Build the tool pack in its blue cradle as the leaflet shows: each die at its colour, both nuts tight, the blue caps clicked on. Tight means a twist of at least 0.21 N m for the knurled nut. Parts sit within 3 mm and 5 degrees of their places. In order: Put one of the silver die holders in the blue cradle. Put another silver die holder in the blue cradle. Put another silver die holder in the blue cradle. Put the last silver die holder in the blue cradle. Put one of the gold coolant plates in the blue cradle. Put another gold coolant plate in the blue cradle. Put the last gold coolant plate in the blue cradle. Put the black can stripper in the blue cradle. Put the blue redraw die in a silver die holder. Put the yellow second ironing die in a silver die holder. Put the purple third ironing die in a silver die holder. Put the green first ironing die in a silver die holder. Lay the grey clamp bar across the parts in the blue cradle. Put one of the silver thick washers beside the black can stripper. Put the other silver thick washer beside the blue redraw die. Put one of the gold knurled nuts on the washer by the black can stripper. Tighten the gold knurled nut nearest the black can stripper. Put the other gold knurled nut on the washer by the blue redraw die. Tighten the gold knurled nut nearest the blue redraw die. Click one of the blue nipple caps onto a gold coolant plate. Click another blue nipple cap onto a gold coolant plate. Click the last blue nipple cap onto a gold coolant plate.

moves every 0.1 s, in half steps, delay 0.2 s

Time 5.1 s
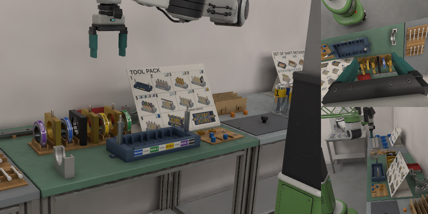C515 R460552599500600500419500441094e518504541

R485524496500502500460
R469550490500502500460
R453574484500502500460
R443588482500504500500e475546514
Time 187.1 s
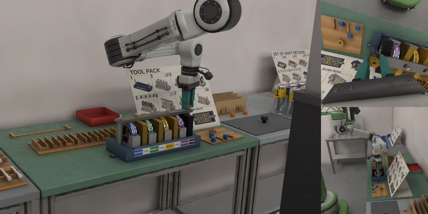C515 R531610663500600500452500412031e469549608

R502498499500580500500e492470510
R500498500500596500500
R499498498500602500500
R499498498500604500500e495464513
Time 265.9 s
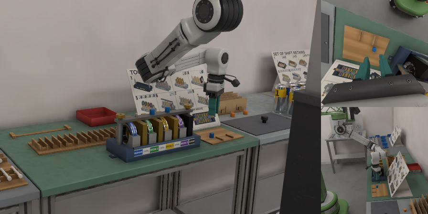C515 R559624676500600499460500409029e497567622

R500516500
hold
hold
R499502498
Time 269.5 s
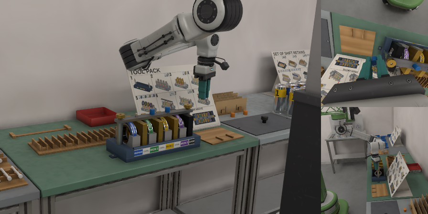C515 R544600667500600501447501415018e481553620

R397500435500530500500e432484397
R399500434500532500500e439480392
R399500434498532501500e447476390
R400498436498530501500e456474386
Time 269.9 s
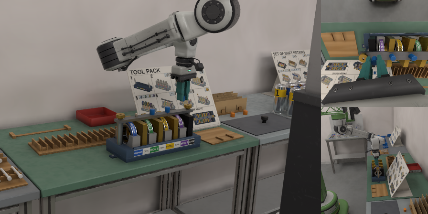C515 R520600651500600501427501432018e462549593

R400498436498530501500e462466385
R400498436498530501500
R403498439500528500500
R417502446500524500500
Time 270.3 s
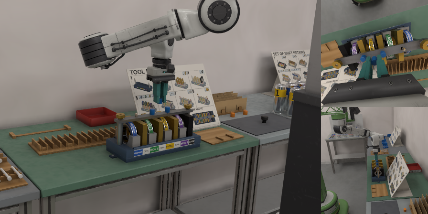C515 R498599637500600500413500451018e454542568

R436506457498520501500
R460520475498514501500
R479530488
R493522494
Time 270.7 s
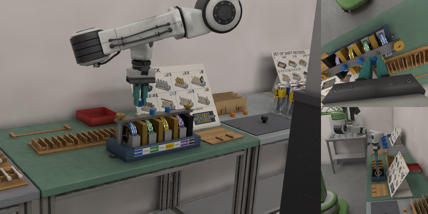C515 R484601628500600500407500464018e453539552

hold
hold
hold
R500502500500502500500
R500506500
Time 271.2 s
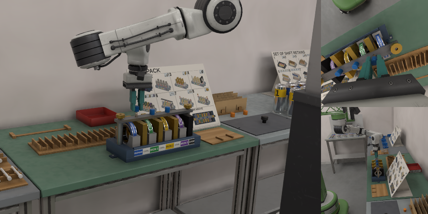C515 R483604627500600500407500465018e454541550

R500510500
R502510499
R502510499e500500500
R500512500
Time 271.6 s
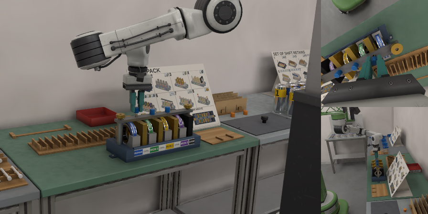C515 R483606627500600500406500465018e454542550

R500512500
R500510500
R500508500
hold
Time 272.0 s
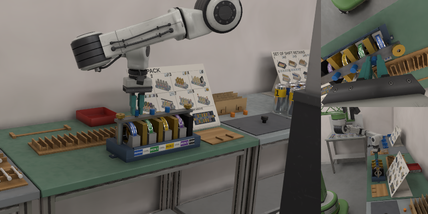C515 R483608627500600500406500465018e454542550

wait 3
R502506499
R502512499
R500518500
R500522500500500500500
R500522500
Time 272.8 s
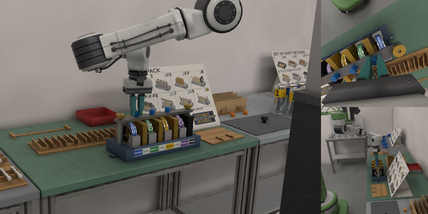C515 R483609627500600500406500465018e454543550

R500520500
R500512500
R500504500
R500498500
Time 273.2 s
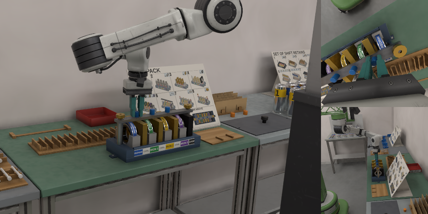C515 R483610627500600500406500465018e455543550

R500494500
hold
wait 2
R500500500
hold
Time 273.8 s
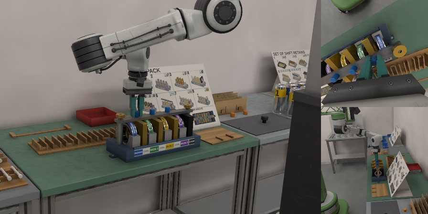C515 R483610627500600500406500465018e454543550

R500498500
hold
R500500500
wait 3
R500500500500500500510
R500500500500500500507
hold
hold
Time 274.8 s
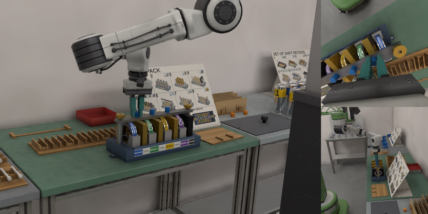C515 R483610627500600500406500465018e455543550

hold
hold
R502494499
R502472499
R502450499500500500540
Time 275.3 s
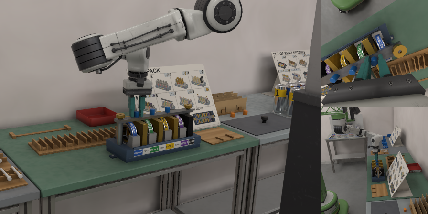C515 R483610627500600500406500465025e454543550

R504432494500500500540
R509426487500500500540
R515428480500500500540
R518436476500500500540e492464488
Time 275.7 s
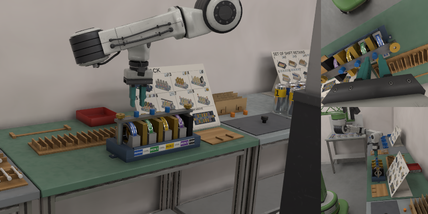C515 R484596626500600500406500465025e453537549

R514452478500500500537e495470489
R510468484e497480493
R507484492
hold
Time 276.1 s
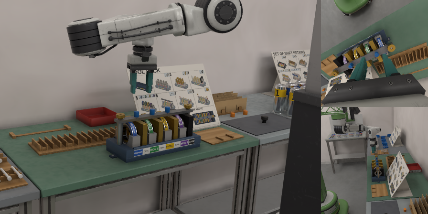C515 R487585622500600500406500465056e451531547

hold
hold
hold
hold
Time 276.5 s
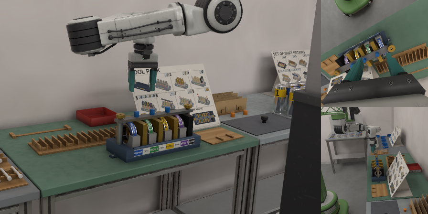C515 R487585621500600500406500465066e451531547

hold
hold
hold
hold
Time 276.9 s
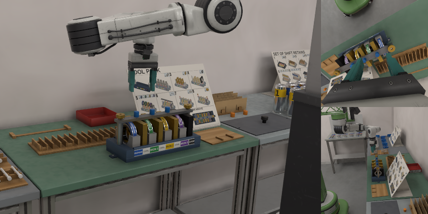C515 R487585621500600500406500465066e451531547

hold
hold
hold
hold
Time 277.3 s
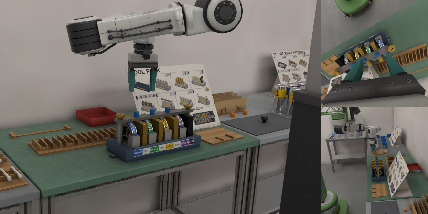C515 R487585621500600500406500465066e451531547

done
